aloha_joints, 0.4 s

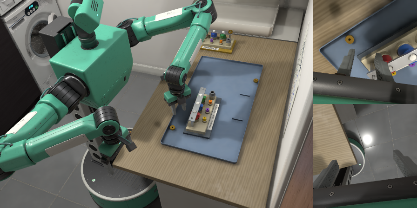R joints 140 71 -120 120 -68 98 -134, 440 -373 246, 0 0 -100, 0 -100 0, 110. L joints 109 22 -104 114 -77 77 54, 464 24 113, -1 1 -100, 56 83 0, 40. Torso joints 578. Base. Camera 956 -796 1161, -42 56 -72, 86 49 -12
[1.894, 0.391, -1.823, 1.992, -1.342, 1.345, 0.942, 0.36, 2.447, 1.241, -2.089, 2.094, -1.186, 1.718, -2.333, 1.00, 0.578, 0.000, 0.000, 0.000]

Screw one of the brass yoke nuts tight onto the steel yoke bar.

[1.855, 0.285, -1.893, 1.992, -1.403, 1.250, 1.596, 0.36, 2.447, 1.240, -2.089, 2.094, -1.185, 1.718, -2.332, 1.00, 0.578, 0.000, 0.000, 0.000]
